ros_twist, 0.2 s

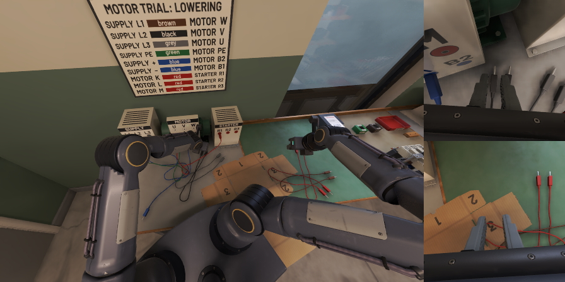R 168 -564 215, 38 -26 -88, -56 -83 0, 24. L 490 -247 59, 31 -34 -89, -74 -68 0, 18. Base. Head -31 52. Camera 36 -42 749, 53 -32 -78, -52 -85 0

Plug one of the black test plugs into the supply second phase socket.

right_twist: {linear: {x: 0.002, y: 0.000, z: -0.001}, angular: {x: 0.00, y: 0.00, z: 0.00}}
right_gripper: {position: 0.024}
left_twist: {linear: {x: 0.026, y: -0.027, z: -0.081}, angular: {x: 0.00, y: 0.00, z: 0.00}}
left_gripper: {position: 0.016}
cmd_vel: {linear: {x: 0.000, y: 0.000}, angular: {z: 0.00}}
head: {pan: 0.00, tilt: 0.00}
